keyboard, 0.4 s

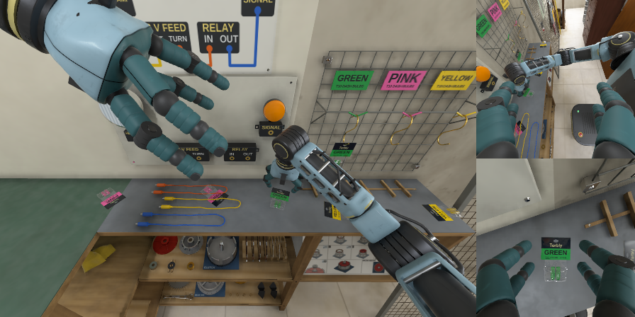R 152 449 452, 11 94 33, 95 0 -32, 66, tips 19 -41 131, 19 41 131, -19 41 131, -19 -41 131. L -34 88 193, 77 63 8, 2 9 -100, 112, tips 19 66 131, 19 -66 131, -19 -66 131, -19 66 131. Base. Head 0 37. Camera 516, 0 61 80, 100 0 0

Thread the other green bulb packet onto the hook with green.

R> d2 f22 w6 e1
